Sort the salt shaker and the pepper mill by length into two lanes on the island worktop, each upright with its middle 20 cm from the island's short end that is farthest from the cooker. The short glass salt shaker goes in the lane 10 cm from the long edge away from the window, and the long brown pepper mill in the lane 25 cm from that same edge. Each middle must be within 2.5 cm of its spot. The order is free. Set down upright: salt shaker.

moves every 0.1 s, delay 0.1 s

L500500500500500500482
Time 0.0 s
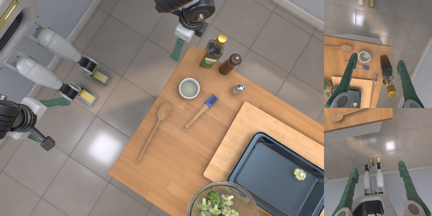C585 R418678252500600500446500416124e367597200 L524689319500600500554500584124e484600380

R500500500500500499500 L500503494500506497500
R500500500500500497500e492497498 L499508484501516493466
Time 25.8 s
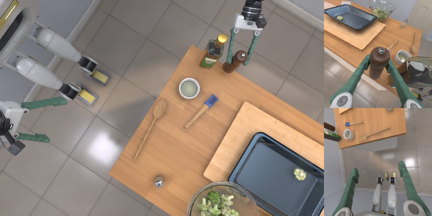C585 R420678252542591506452527417124e347602187 L577717308489558419401500514045e503657389

hold
L499499500
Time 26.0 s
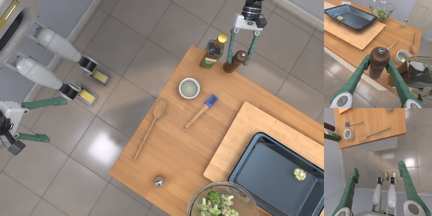C585 R420678252542591506452527417124e347602187 L577717308489558419401500514045e503657389

hold
hold
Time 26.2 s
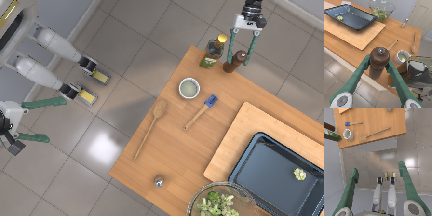C585 R420678252542591506452527417124e347602187 L577717308489558419401501513045e503657389

L501491490
L503482479
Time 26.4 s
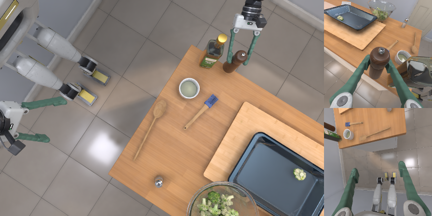C585 R420678252542591505452527417124e346602187 L577717308489558419401500513045e503657390

L504474470500499500500
L503471464
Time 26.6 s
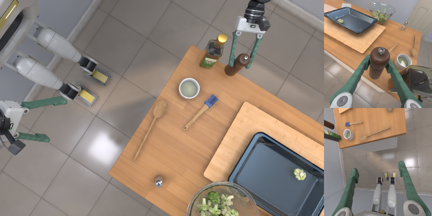C585 R420678252542591505452527417124e346602187 L578712303489558419401500513045e503656385

L501469460500498500500
L499471458500497500500
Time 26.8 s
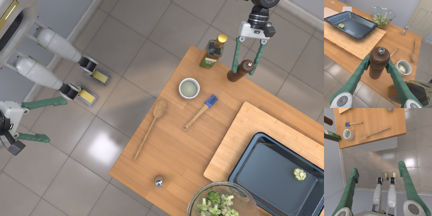C585 R420678252542591505452527417124e347602187 L579705294490557419401500513045e502655378

L496472458500495500500
L492476457500494500500
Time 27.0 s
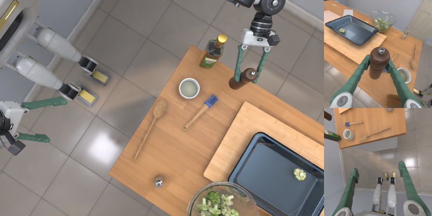C585 R420678252542591505452527417124e347602187 L578699285492558419401500510045e501653371

L488481462500493500500
L483489467500492500500
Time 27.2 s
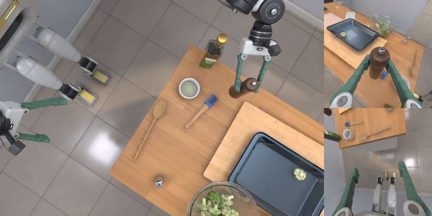C585 R420678252542591506452527417124e347602187 L576694276496558418400500505045e500648369

L479493470499491500500e502484520
L474498470500490500500e502494518
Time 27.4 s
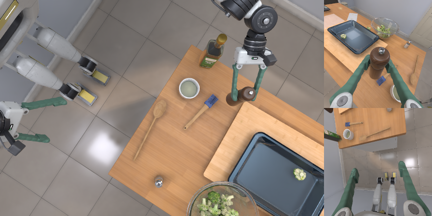C585 R420678252542591506452527417124e347603187 L572692268501557418400500499045e500642372

L469502468500489500500
L466505466500489499500
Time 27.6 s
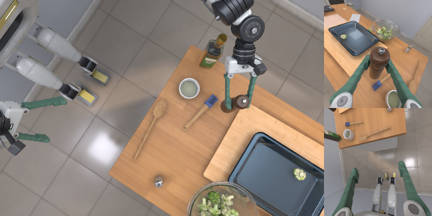C585 R420678252542591506452527417124e346603187 L566693261508557419400500490045e501641375

L465507466500489500500
L464510466500490500500
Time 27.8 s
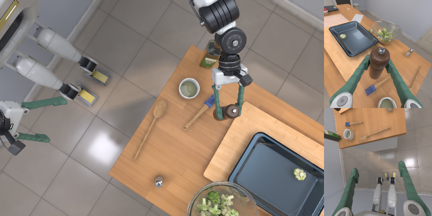C585 R420678252542591506452527417124e346603187 L559694254515557420402500482045e501641378

L465512466500490500500
L465514466500490500500
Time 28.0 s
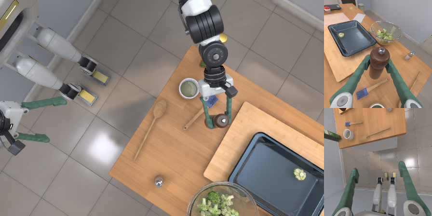C585 R420678252542591506452527417124e346603187 L551696246521557421403500474045e501641376

L465515467500491500500
L465516468499491500500
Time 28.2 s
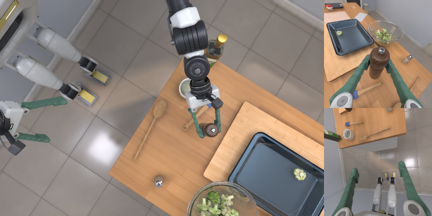C585 R420678252542591506452527417124e347603187 L543700239527558423406500467045e500642372

L466518469500491500500e492505467
L467522470500491500500e490508463
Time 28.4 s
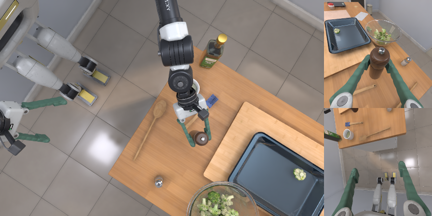C585 R420678252542591505452527417124e347603187 L536704232532557425408500461045e499644366

L469526472500492500500e489512464
L474533477500493500500
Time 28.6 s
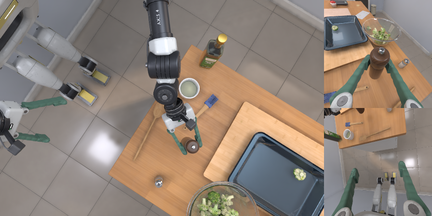C585 R420678252542591505452527417124e347602187 L529709225537558427411500455045e497645358

L482530482499494500500
L489529490500495500500
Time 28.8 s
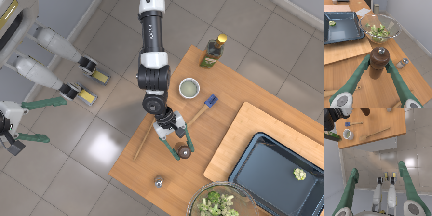C585 R420678252542591506452527417124e347602187 L524716220541557429413500450045e495649350

L495524496500497500500
L498517499
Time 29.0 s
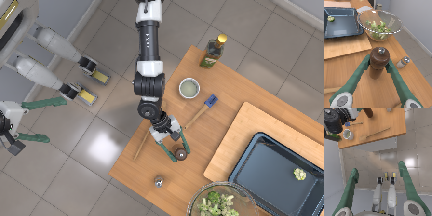C585 R420678252542591505452527417124e347602187 L522722218543557430415500447045e493654346

L499511500
L500506501
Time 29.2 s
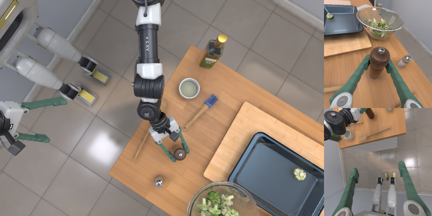C585 R420678252542591505452527417124e347602187 L522725218544557430415500447045e493656345

L500504501
hold
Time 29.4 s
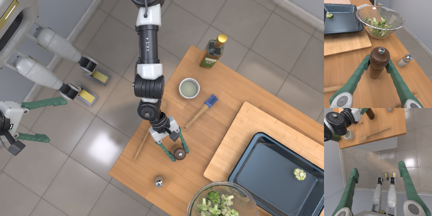C585 R420678252542591506452527417124e347602187 L522727218543557430415500447045e493657345

hold
L500500500500500500523
hold
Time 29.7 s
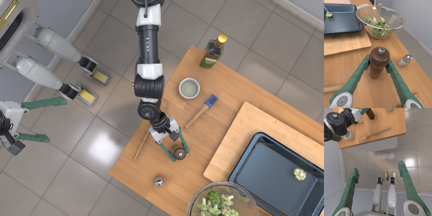C585 R420678252542591506452527417124e347602187 L522727218543557430415500447045e493658345

hold
hold
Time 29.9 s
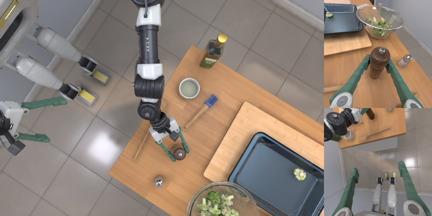C585 R420678252542591506452527417124e347602187 L522727218543557430415500447051e493658345

hold
hold
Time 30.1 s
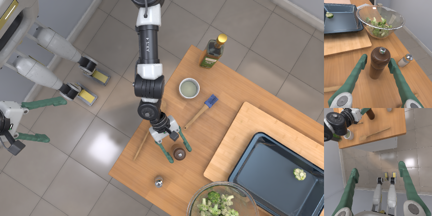C585 R420678252542591506452527417124e347602187 L522727218543557430415500447068e493658345

L498499502500500500516
L494492510
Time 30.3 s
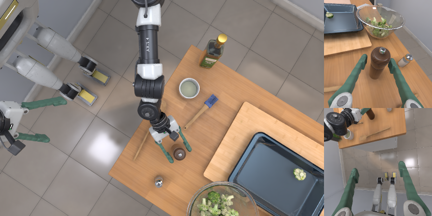C585 R420678252542591506452527417124e347602187 L521727218543557430415500447070e493658345

L489483519
L485475525e509480521
